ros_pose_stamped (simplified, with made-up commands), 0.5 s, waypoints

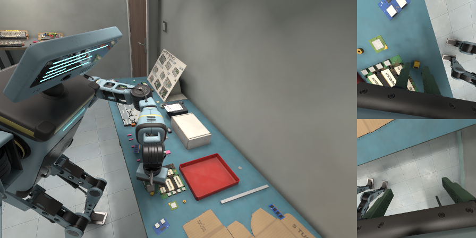R 582 -530 104, 0 0 -100, 43 -90 0, 110. L 507 -102 45, 0 0 -100, -100 9 0, 28. Base. Camera 593 -528 713, -2 82 -58, 99 9 9
right_pose: {position: {x: 0.5820, y: -0.5304, z: 0.1041}, orientation: {x: -0.975, y: -0.222, z: 0.000, w: 0.001}}
right_gripper: {position: 0.1100}
left_pose: {position: {x: 0.5074, y: -0.1025, z: 0.0446}, orientation: {x: 0.673, y: -0.740, z: 0.002, w: 0.001}}
left_gripper: {position: 0.0276}
base: {forward: 0.0000, left: 0.0000, turn_left: 0.000}

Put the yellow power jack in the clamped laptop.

left_pose: {position: {x: 0.5066, y: -0.0995, z: 0.0170}, orientation: {x: 0.675, y: -0.737, z: -0.001, w: 0.001}}
